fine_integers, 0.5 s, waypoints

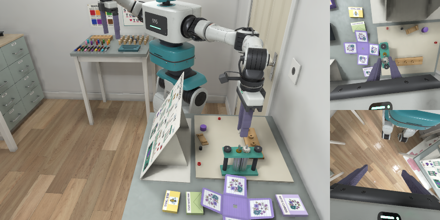R 354 -117 1167, 0 0 -100, 0 100 0, 128. L 317 743 1010, 0 0 -100, -62 -79 1, 27. Base. Camera 925 1124 1539, -49 -68 -55, -80 61 -3
35433,-11688,116671,-3,31402,36,12800,31701,74255,100969,29652,-10227,-30,2664,0,0,0

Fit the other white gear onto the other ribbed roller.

35456,-11673,116654,-3,31408,38,12800,31701,74255,98469,29669,-10211,-28,2164,50,10,3
